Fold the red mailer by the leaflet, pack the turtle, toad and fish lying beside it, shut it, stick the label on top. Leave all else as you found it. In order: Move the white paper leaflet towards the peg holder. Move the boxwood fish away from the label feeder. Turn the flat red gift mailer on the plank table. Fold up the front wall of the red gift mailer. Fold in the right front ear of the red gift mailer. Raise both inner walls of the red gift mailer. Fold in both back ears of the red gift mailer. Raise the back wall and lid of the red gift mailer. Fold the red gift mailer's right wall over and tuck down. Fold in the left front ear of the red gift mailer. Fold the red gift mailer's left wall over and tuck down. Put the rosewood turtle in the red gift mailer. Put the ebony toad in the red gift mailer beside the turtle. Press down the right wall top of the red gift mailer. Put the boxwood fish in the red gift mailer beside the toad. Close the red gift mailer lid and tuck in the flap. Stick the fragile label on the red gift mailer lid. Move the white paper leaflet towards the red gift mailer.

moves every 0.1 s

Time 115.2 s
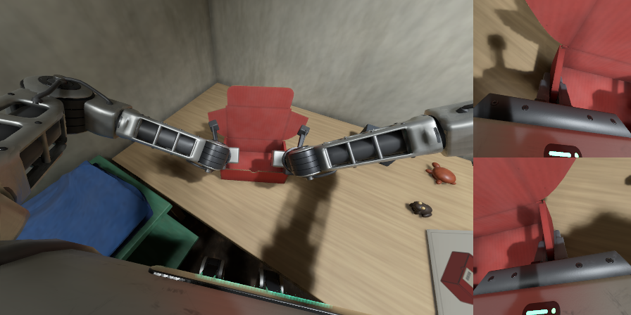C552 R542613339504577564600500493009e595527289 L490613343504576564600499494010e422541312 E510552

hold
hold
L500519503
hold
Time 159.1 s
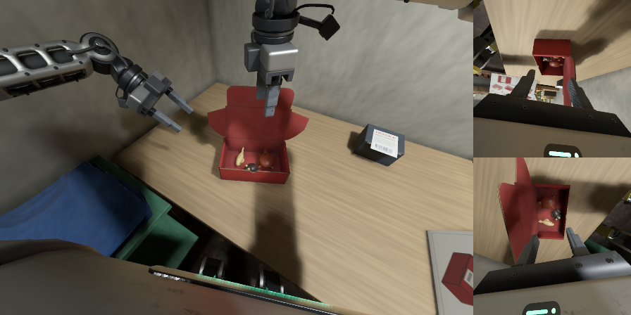C552 R517552330503600503516502401054e577502291 L465572340569571491523491597065e387527286 E510552

R507479520498516503500 L505503508491487492500
R509482528499515502500 L506507516492489491500
R512486537499512501500 L508511531494493488500
R513498538499508501500 L510515542496496486500
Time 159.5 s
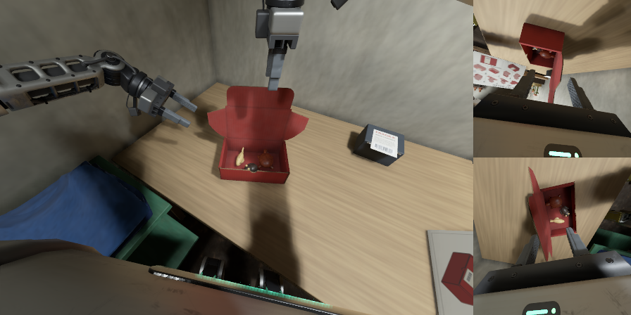C552 R521544344500600500495500400054e572501292 L467576350581558494508500600065e389531289 E510552

R510514530500505501500 L510517547497498486500
R507524518 L514517542499500488500
R503528507 L524519532500500490500
R501529501 L530519518500500493500
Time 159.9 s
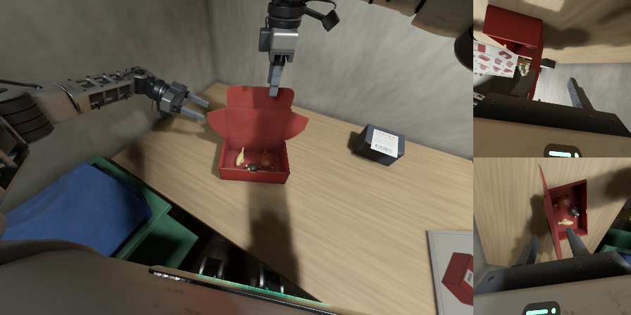C552 R523555350500600500493500400054e569506295 L475584366590543493507501600065e405541302 E510552

R500528500 L530516505
R500520500500500500500 L521510499
R500509500 L510504499
hold
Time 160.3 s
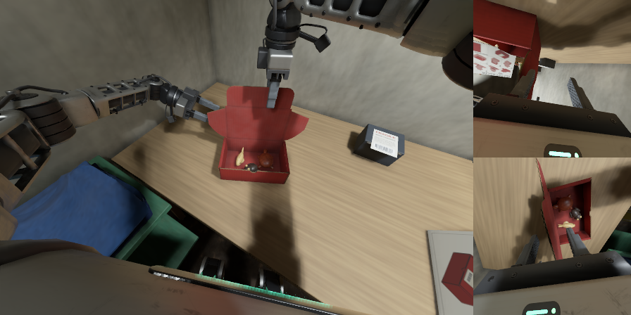C552 R523562350500600500493500400054e570510295 L483587367590542493508500600065e411545305 E510552

hold
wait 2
R499499500500500500460 L499500498
R499500500500500500460 L499500497e496495498
R499500499500500500460 L499500496
